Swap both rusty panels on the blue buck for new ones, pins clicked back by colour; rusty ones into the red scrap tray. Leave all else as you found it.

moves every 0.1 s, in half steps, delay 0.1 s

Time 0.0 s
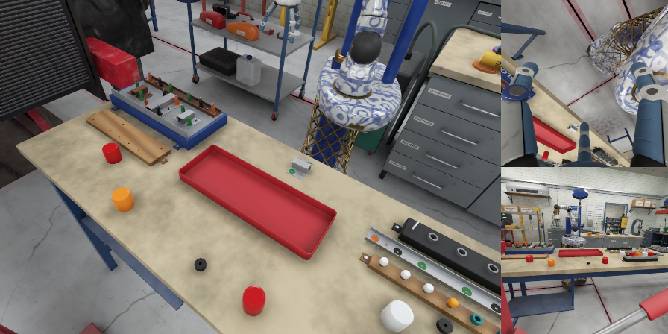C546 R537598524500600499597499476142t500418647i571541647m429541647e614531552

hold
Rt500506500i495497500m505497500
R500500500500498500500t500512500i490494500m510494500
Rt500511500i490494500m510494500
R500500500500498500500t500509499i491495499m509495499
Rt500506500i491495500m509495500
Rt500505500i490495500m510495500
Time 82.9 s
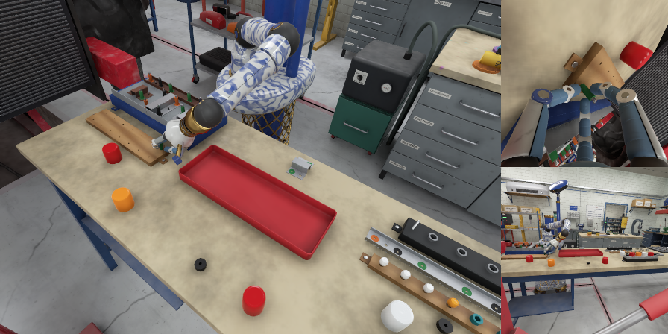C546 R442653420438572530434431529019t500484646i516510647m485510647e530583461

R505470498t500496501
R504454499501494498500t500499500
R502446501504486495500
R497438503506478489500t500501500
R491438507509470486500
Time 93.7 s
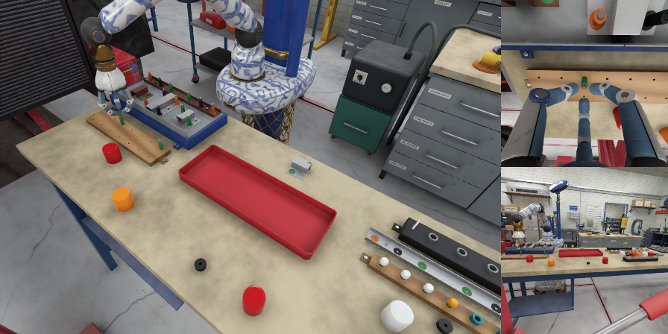C546 R399638451497600499541501409021t500481646i515509646m484509647e466547494

R512464591
R517486601
R517498608501500498500
R517500608
R517500608501500496500
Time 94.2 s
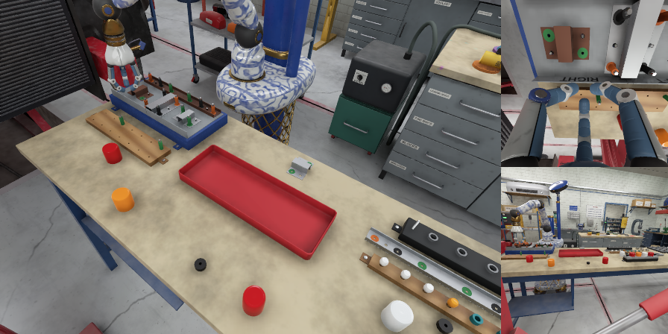C546 R402632474498600499540500409021t500481646i516509646m484509647e472537505

R517498608
R516498605
R516500599501502498500
R513502585
R510504569
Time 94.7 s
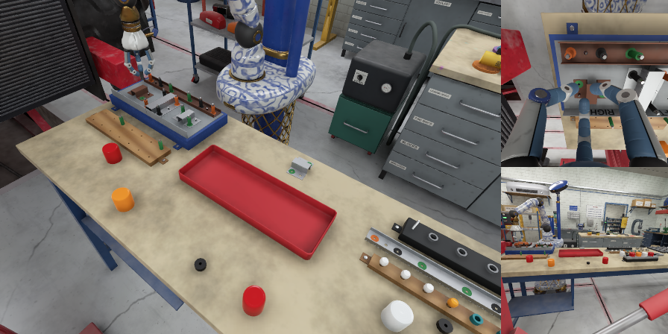C546 R407632505499600498540499408021t500481646i516509646m484509647e477530520

R509508548
R505510529
R501506515501500498500
hold
hold
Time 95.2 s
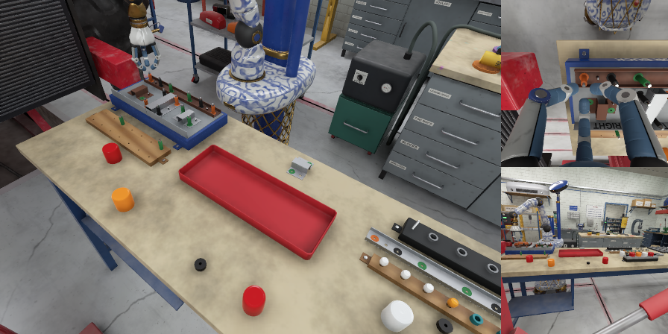C546 R408634514500600499540499408021t500481646i516509646m484509647e477529523

R501500498
R501504498
R500520500
R498536499502498501500
R499540497
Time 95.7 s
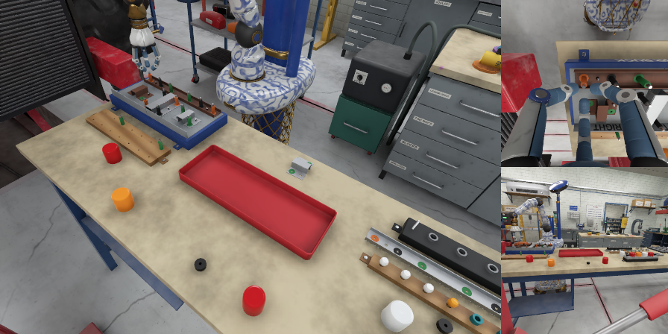C546 R408636514500600499540499408021t500481646i516509646m484509647e475530521

R501536498
R500522500
R500506500
hold
hold
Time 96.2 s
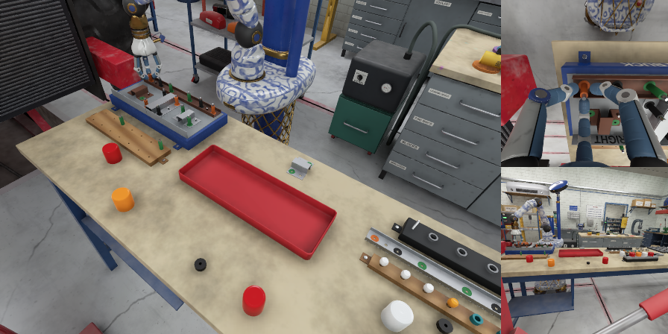C546 R408643513500600500541500409021t500481646i516509646m484509647e473532520

Rt500502500i498499500m503499499
R499500502500498500500t500504500i496498500m505498499
Rt500504500m505498500
Rt500504500i496498500m504498500
Rt500504500i496497500m504498500
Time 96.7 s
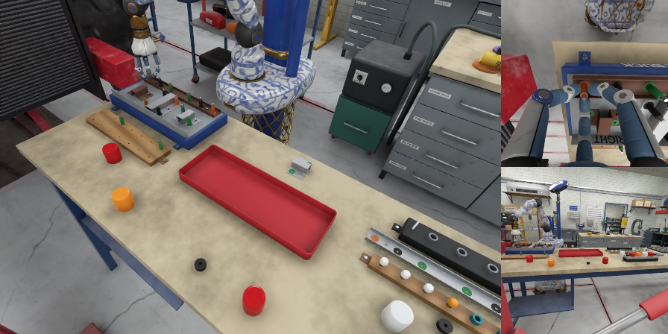C546 R408643514500600500541500409012t500486646i512507646m488507647e473532520

Rt500504500m504497500
Rt500501500i499499500m501499500
Rt500509495i489494493m511493493
Rt500517490i479488485m521487484
Rt500522486i473484478m527484477
Rm526484478
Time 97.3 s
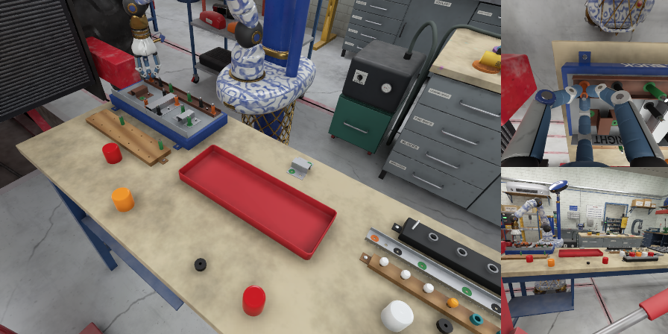C546 R408643514500600500541500409006t500488646i509506646m491506646e472532520

Ri475484480m526484479
R500488500
R500478500m525484480
R500472500
R502470501
R500484500
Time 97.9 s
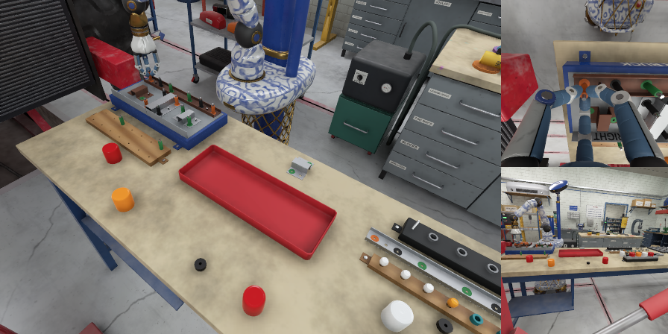C546 R408640514500600500541500409006t500488646i509506646m491506646e474531521

hold
hold
hold
R500484500t500520488i477485481m524484481
R499468497t500518489i479486483m522486483
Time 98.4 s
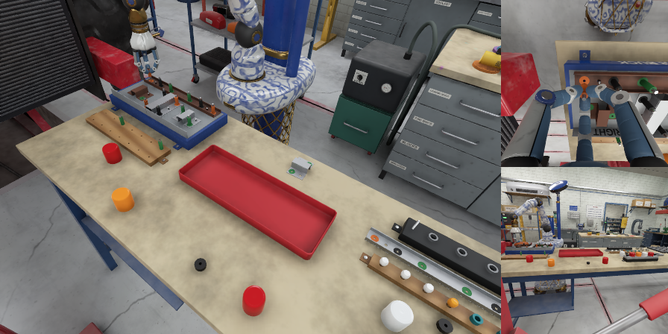C546 R408637514500600500541500409006t500488646i509506646m491506646e476530522

R492454487t500517490i480487485m520486485
R481450470t500516491i482487487m519487486
R465462443t500515492m518488487e485512469
R451482421i483488488
R443496410t500515492m517488488
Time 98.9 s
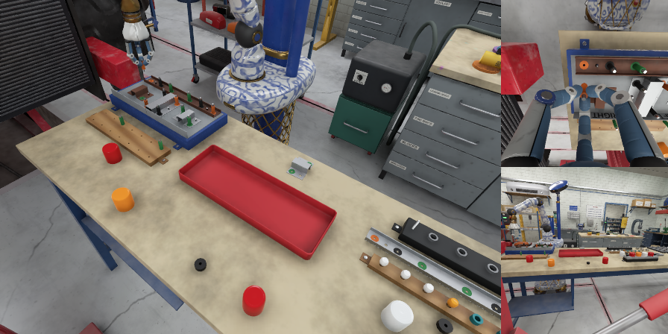C546 R403627505500600500541500409006t500488646i509506645m491506646e474532517

R441500407i484489489
R443500408497502501500t500514492m517489488
R444502411
R443504410
R444512411
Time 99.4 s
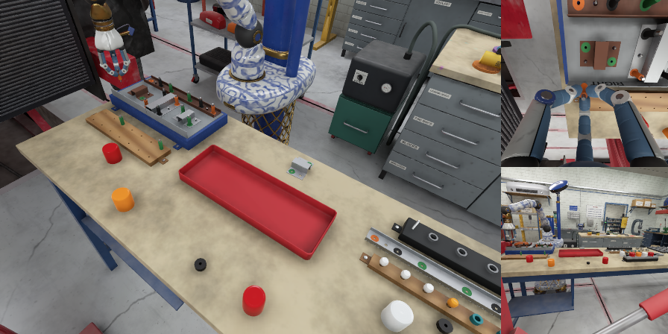C546 R388626481501600500541499409006t500488646i509505646m491505646e460545504

R452536424i485489489m516489489
R463560442
R479568469499502502500
R491564488
R499548497
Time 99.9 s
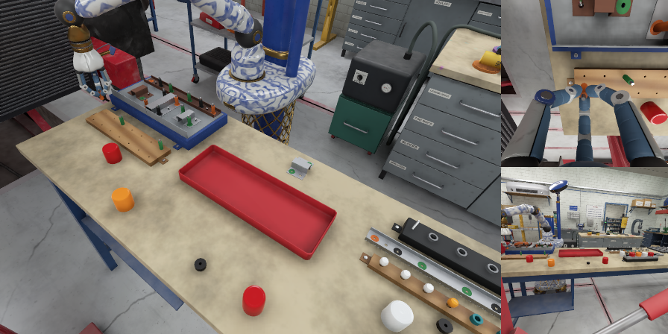C546 R379639465501600500540500408007t500487646i509505646m491505646e451558496

R500532500
R501516503e502504494
Re502502494
hold
Rm515489489
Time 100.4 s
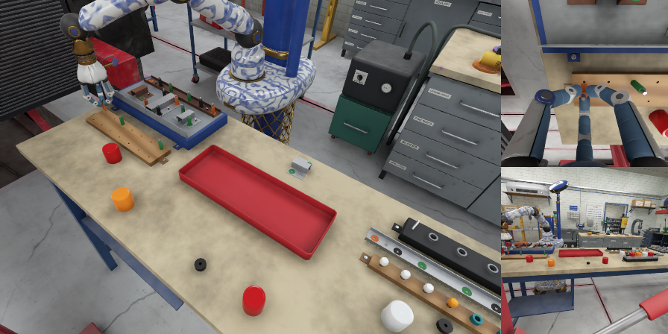C546 R379645465500600499540499408007t500487646i509505646m491505646e450560495

hold
R498502499498500499500
R498506499
R498512499
R501516498
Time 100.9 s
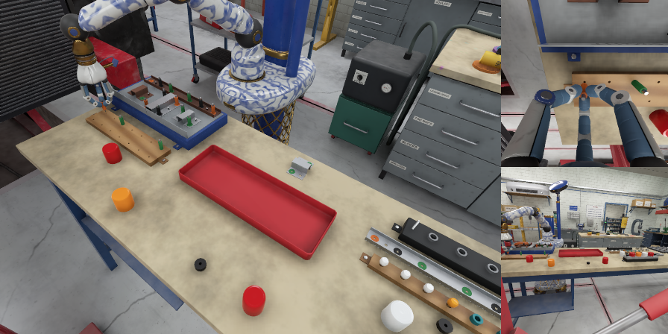C546 R378646465500600499540499408007t500487646i509505646m491505646e450560495

R500520500
R500518500
R500512500
hold
hold
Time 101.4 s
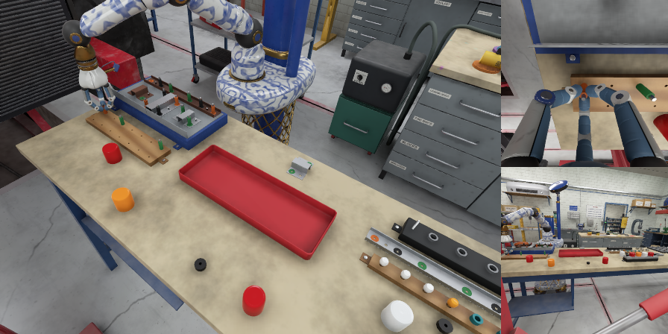C546 R378650465500600499540498408007t500487646i509505645m491505646e449562495

R500500500t500508496i492494495m508494495
R500498500t500500501i499500500m501500500
Rt500499500i501500500m499500500
Rt500499500i501501500m499501500
Rt500498499i502501499m499501499
R500496500t500498499m498501499
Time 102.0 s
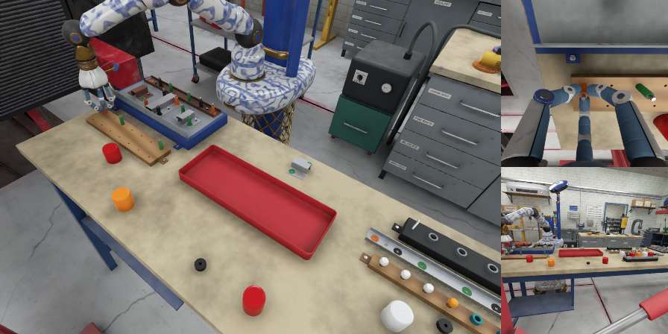C546 R378649465500600499540499408012t500485647i511507646m489507646e449562495

R500482500t500497500i503501500m497501500
R500466500t500498500i503502500m496502500
R503448503i503502501m497502501
R509436510
R532436530
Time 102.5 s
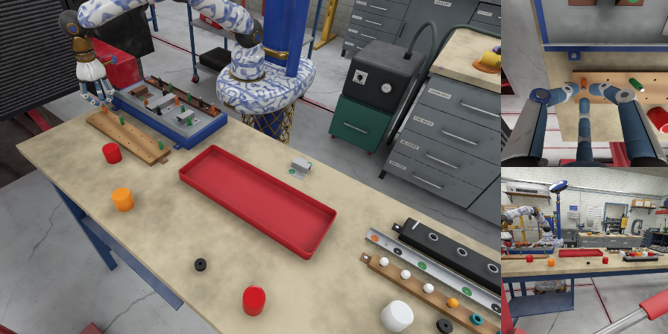C546 R379641466500600498540498408019t500482646i515509646m485509646e450559496

R555450553
R573470570i501500500m499500500
R579488577e567430538
R583498578
R585500577
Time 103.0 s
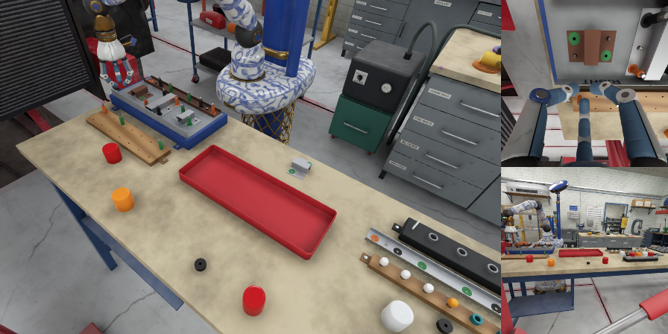C546 R397632483500600498540498408020t500482646i516509646m484509646e468538507

R585500578
R581500577
R577504571
R567512562
R544528543
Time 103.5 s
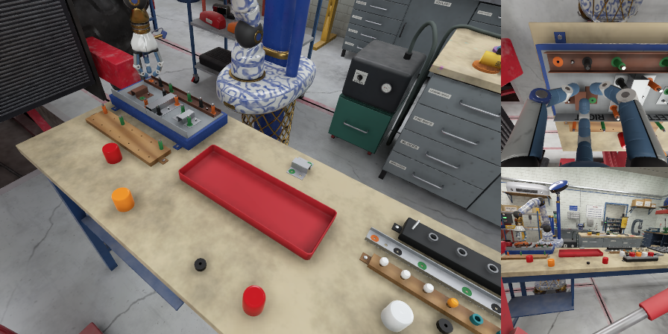C546 R416633501499600498540498408020t500482646i516509646m484509646e481529520

R522542522
R506542506
R502532501
R502516501
hold
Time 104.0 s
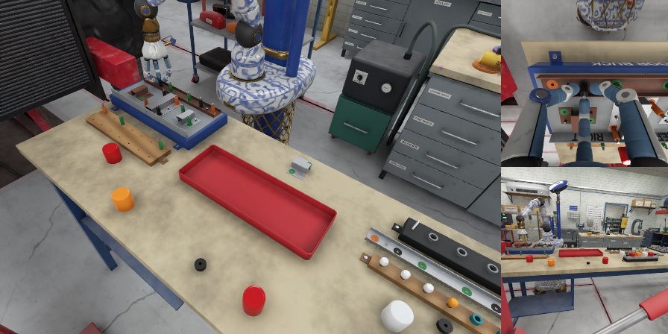C546 R420642505500600499540499408020t500482646i516509646m484509646e481528520

R500500500
hold
Rt500502500i498499500m502499500
R498502499t500504500i496498500m504498500
Rm504498500
Rt500504500i496498500m504498500
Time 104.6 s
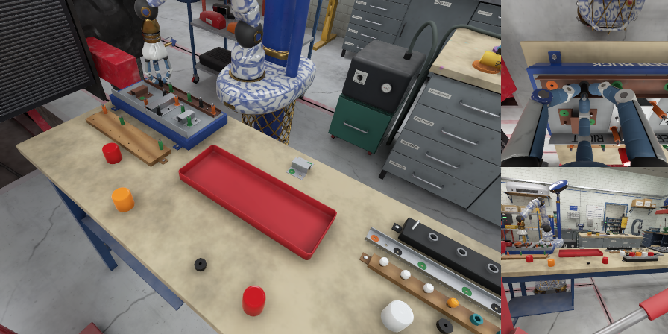C546 R420643505500600499540499408015t500485646i514508646m486508647e481528520

R501500498t500504500i496498500m504498500
Rt500504500i496498500m504498500
Rt500501500i499499499m502499499
Rt500508495i488493492m512493492
Rt500517490i478488484m522487484
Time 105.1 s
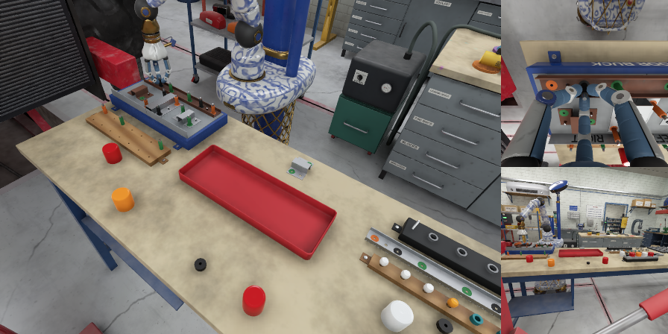C546 R420643505500600499540499408008t500488646i511506646m490506647e481529520

Rt500522486i473485479m527484478
Rm526485479
hold
R500496500
R500488500
R500480500
R500472500
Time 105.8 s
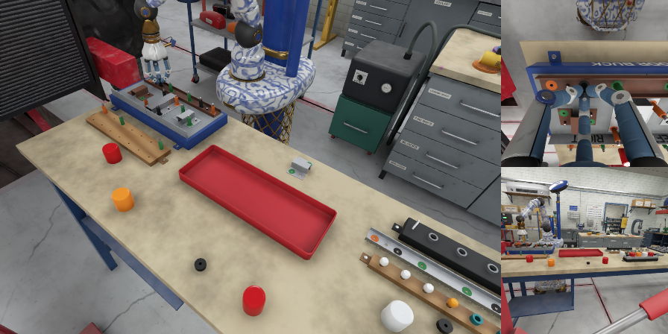C546 R420642505500600499540499408006t500489646i510506646m491505646e481528521

R500468500
R500482500
hold
hold
hold
R500484500t500518489i477486483m523486483
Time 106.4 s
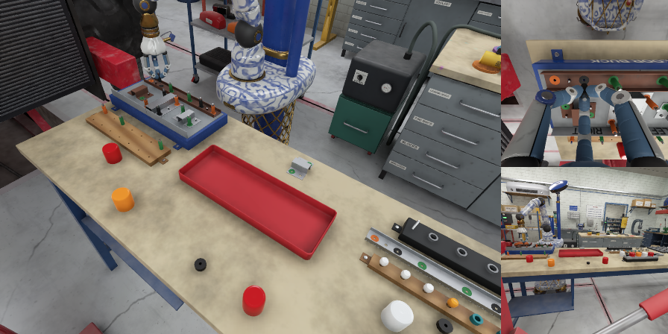C546 R420638505500600499540499408006t500489645i509506645m491505646e483527522

R498468499t500517490i479486484m522488484
R491454488t500516491i480487486m520488486
R480450472t500515492i481488487m519489487
R462464446
R448484425t500514492i482489488m518490488
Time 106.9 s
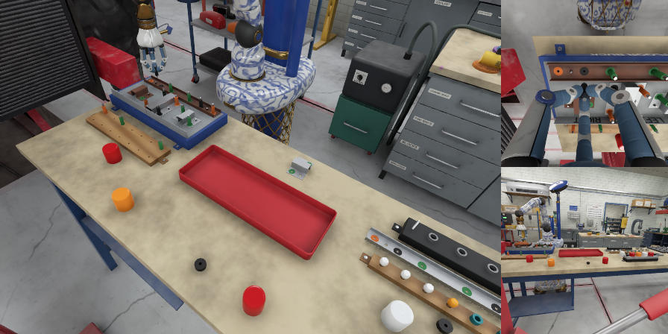C546 R417628501500600499540499408007t500489646i510505646m490505646e484527522

R440496411
R438500410i483489488e451538434
R439500413499500502500
R439502413i483490489m517490489
R439504413
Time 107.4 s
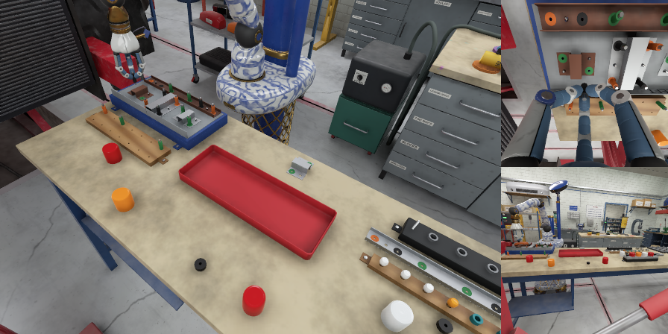C546 R402626478501600500540499408007t500488646i510505646m491505646e470538505

R441510414
R449534427
R460556444
R477564469
R491562488
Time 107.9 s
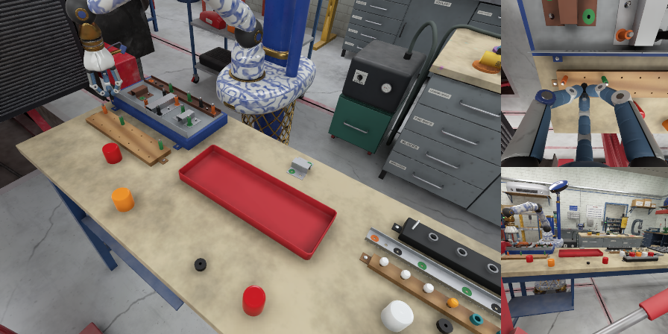C546 R389635459501600500540499408007t500488646i510505646m490505646e458553494

R499548497
R500532500
R499516502
Rm516490489
hold
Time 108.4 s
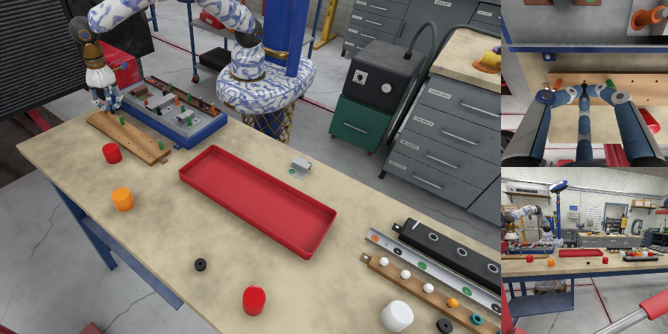C546 R388644458500600499540499408007t500488646i510505646m490505646e456555493

Ri484489489
hold
R501502498
R501508496
R501514496
R500518500
R500518500
